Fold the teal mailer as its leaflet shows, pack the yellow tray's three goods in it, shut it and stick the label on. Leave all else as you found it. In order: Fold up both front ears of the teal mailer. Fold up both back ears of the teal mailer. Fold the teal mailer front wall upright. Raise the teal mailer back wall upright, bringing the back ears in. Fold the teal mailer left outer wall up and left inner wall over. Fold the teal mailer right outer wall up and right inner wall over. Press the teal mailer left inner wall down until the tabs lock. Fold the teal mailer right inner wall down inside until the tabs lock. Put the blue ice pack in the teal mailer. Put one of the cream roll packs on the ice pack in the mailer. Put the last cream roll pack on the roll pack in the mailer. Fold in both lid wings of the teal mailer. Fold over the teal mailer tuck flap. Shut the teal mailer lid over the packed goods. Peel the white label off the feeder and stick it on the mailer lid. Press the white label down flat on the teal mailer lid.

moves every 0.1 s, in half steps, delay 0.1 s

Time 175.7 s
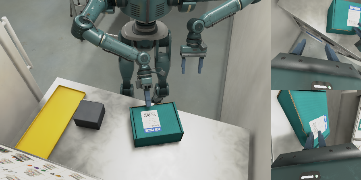C553 R512720389511564424510423437015e440655450 L565703423500587450400500499066e629637484

R500494500
R500500500
hold
hold
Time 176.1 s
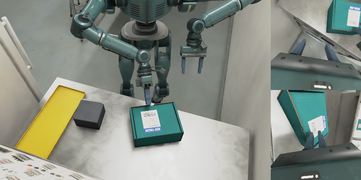C553 R512719389511564424509423436015e440655451 L565703423500587450400500499066e629636484

hold
R506504465506500502496
R511508427513500502500
R513510413516500502497
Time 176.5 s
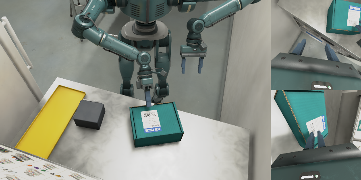C553 R513720381510568427510427433011e444656450 L565703423500587450400500499066e629636484

R514510419516500502500
R512508420513500502497
R512508425512500501500
R509520450509500501500
